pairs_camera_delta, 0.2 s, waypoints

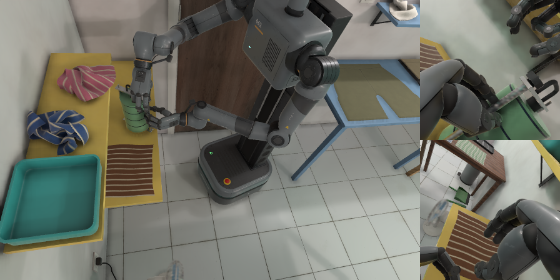R -248 -140 990, -14 59 79, -10 79 -61, 39, tips 17 19 124, 26 75 124, 6 75 124, -13 40 67. L -264 -126 1113, -86 -48 17, 49 -68 55, 11, tips 17 -33 124, 25 -60 125, 6 -60 125, -14 -60 121. Base. Camera 1026, 14 -56 -82

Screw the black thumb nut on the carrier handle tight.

R: grip=+1 thumb thumb_x=+0 thumb_y=+0 thumb_z=+0 index index_x=+0 index_y=+1 index_z=+0 middle middle_x=+0 middle_y=+1 middle_z=+0 ring ring_x=+0 ring_y=-1 ring_z=+0 | L: position x=+0 y=+0 z=+0 grip=-11 thumb thumb_x=+0 thumb_y=-4 thumb_z=+0 index index_x=-1 index_y=+6 index_z=+0 middle middle_x=+0 middle_y=+5 middle_z=+0 ring ring_x=+0 ring_y=+5 ring_z=+0 | base forward=+0 left=+0 turn_left=+0.0
